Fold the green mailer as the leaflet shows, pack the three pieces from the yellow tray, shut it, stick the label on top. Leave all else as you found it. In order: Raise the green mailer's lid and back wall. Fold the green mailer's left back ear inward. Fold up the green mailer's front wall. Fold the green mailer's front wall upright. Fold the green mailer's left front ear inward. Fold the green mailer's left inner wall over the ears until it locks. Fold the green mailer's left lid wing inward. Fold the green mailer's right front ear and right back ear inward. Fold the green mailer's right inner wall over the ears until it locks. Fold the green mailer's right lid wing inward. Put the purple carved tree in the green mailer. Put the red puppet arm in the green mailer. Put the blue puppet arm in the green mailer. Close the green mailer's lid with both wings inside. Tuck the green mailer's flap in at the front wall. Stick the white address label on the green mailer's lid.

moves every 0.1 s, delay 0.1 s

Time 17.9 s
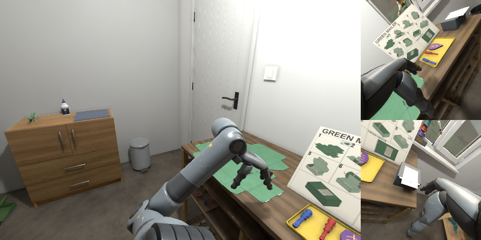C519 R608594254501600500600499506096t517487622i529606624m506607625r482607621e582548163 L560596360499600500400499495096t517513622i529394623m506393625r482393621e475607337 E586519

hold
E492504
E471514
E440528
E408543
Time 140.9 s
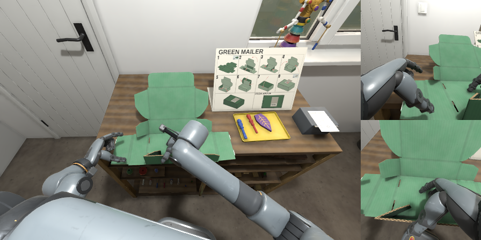C552 R486646327448582475521541589063t518491622i528597626m506544575r487540566e569617253 L437641327559567545534531411060t517506623i528402625m506456575r487460567e415591199 E515552

L480507479515490500500
L481509479515490500500
L483512482515489501500
L487518487514489503500
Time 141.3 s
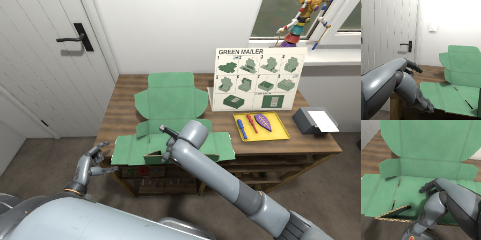C552 R486646327448582475521541589063t518491622i528597626m506544575r487540566e569617253 L429644319551556565545547424060t517506623i528402625m506456575r487460567e406581198 E515552

L493521493512491504500
L496519497509493503500
L497513499506496502500
hold
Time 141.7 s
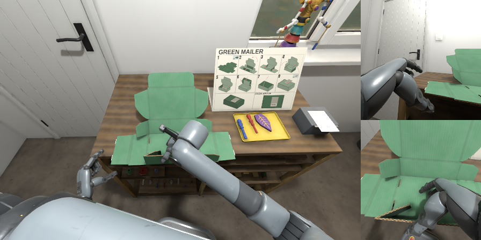C552 R486646327448582475521541589063t518491622i528597626m506544575r487540566e569617253 L425652316539545580551562440060t517506623i528402625m506456575r487460567e408587200 E515552

hold
hold
hold
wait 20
L499501511500499500500
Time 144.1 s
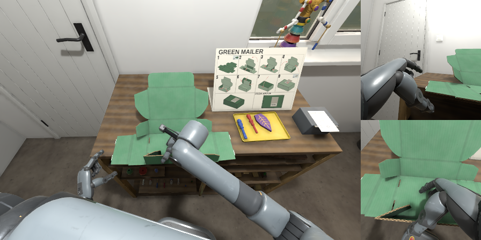C552 R486646327448582475521541589063t518491622i528597626m506544575r487540566e569617253 L425652316539545580551562440060t517506623i528402625m506456575r487460567e408587200 E515552

L499501521
Rt500501500 L499500526
L498499527499500499500
L499497525497501497500
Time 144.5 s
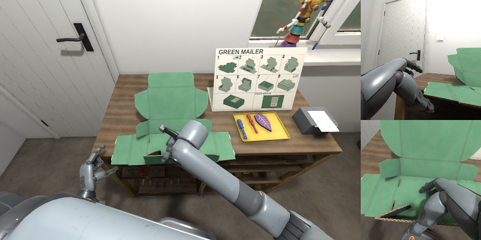C552 R486646327448582475521541589063t518491622i528597626m506544575r487540566e569617253 L425652323538545581551562441060t517506623i528402625m506456575r487460567e409592203 E515552

L499493521495503495500
L501488516493505493500
L502484512491507490500t501498501
L504483510489508489500
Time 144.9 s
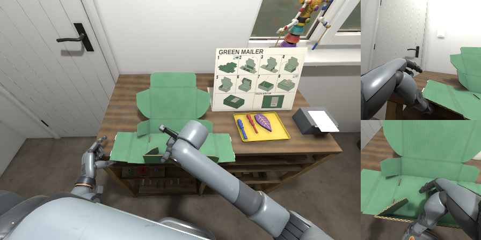C552 R486646327448582475522541589063t518491622i528597626m506544575r487540566e569617253 L426648332548548574553552432062t516507623i528402625m506456575r487460567e407593206 E515552

L504484509489508489500t501497501
Rt498501500 L505487509489509490500t501496501
L506491510488510492500t501496501
Ri500493501 L506495510488511493500
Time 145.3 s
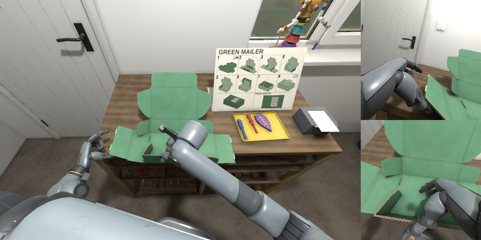C552 R486646327449582475522541589063t518491621i528597626m506544575r487540566e568617253 L428642335564551558549531418060t516506624i528402625m506456575r487460567e401590208 E515552

L507496509489512493500t501498500
L508497509489512493500
Rt497502501 L508497509489512493500
L509497508489512494500t501500500
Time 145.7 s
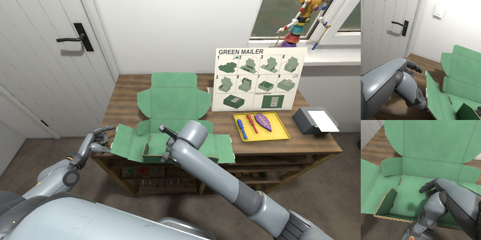C552 R486646327449582475522541589063t518490621i528597625m506544575r487540566e569617253 L433640338578551536535512407058t517504624i528402625m506456575r487460567e380573227 E515552

Ri499492502 L509498508489512494500
L509498507490511494500
L507498506491509496500
Ri499492501 L503498504495505498500t502500501
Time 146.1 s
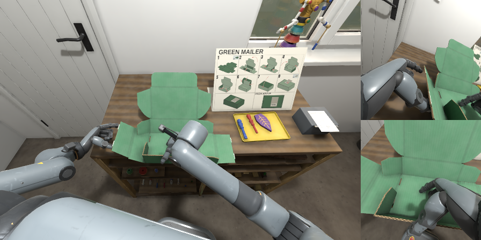C552 R486646327449582475522541589064t517490622i528598626m506544575r487540566e569617253 L437639339587548514519494402059t516505623i528402625m506456575r487460567e373552255 E515552

Ri499493501 L501499502
Ri499494501 Lt502500500
hold
Ri500496501
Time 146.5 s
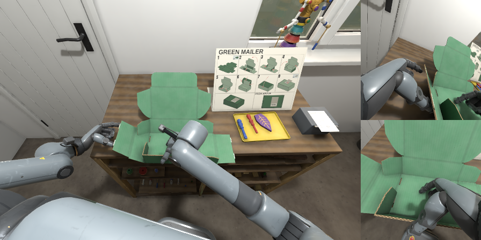C552 R486646327449582475522541589063t517490622i528596626m506544575r487540566e569617254 L437639340588547510516492402059t517504624i528402625m506456575r487460567e373551257 E515552

Rt499502500
hold
Ri500497500
Rt499502501i500498500 Lt502501500
Ri500499500
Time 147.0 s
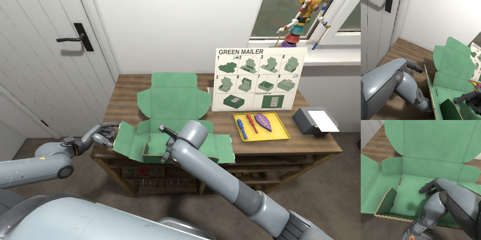C552 R486646327448582475522541589063t517490622i528596626m506544575r487540566e568617253 L437639340588547510516492402059t517505624i528402625m506456575r487460567e373551257 E515552

L503501504497501499500t501503500i500498500
Rt499504500 L508501511492503499500t501504500
L512500517488505499500
L514500519486506499500
